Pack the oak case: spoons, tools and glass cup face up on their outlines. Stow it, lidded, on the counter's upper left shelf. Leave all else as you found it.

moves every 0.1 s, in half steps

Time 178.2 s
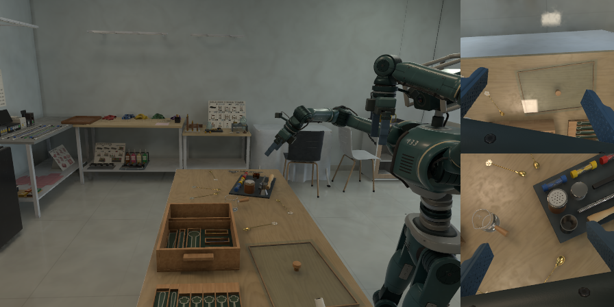C515 R549586612448581527546500589110e634551647 L615549499501600500479500402110e664517448

L497498495501496502500
L490494485502486503500
L483486471503474508500
L476480453503462512500
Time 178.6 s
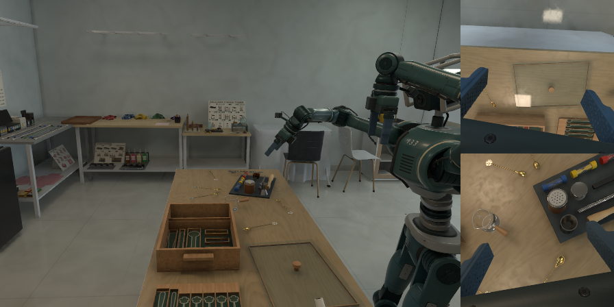C515 R549586612448581527546500589110e634551647 L612547495497600501492501400110e665518447

L470476433507448514500e528512484
L467474414508436516500e534516482
L466474395511426517500e536522478
L470476376515414519500e537530473
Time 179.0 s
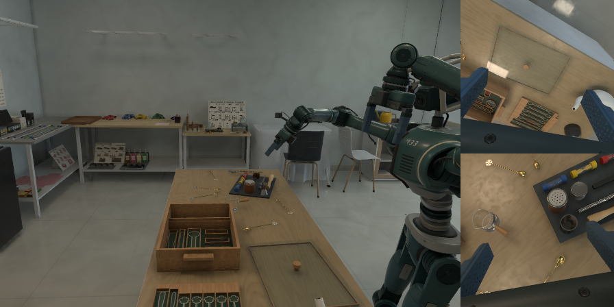C515 R549586612448581527546500589110e634551646 L605541476484599504539510408110e672522443

L477480357518404517500e538534470
L486488339523396516500e538540470
L499502328523392513500e536544471
L510518320527388511500e533550471
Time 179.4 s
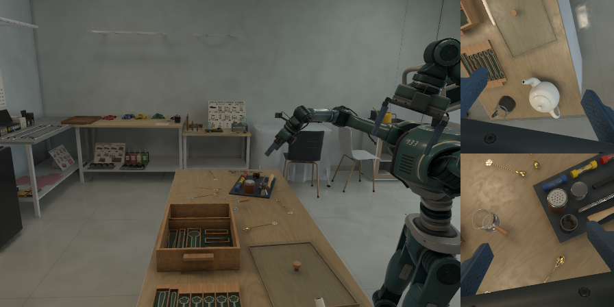C515 R549586612448581527546500589110e634551646 L603540442471596503589528463110e679530437

L524536319529384507500e529554471
L535554321528384503500e523556473
L546572330529386497500e517558475
L552586343530388495500e512558478
